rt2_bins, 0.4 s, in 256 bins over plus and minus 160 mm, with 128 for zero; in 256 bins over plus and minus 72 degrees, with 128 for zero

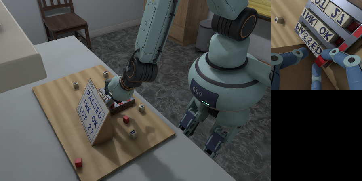R 433 -150 877, 14 -60 -79, -4 79 -61, 26, tips 0 -25 146, 15 10 147, -17 10 147. Base. Camera 723 435 1429, -45 -64 -62, -82 58 0

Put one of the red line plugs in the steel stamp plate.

0 128 128 124 128 128 128 237 128 128 128 128 128 128 128 128 128 128 128 128
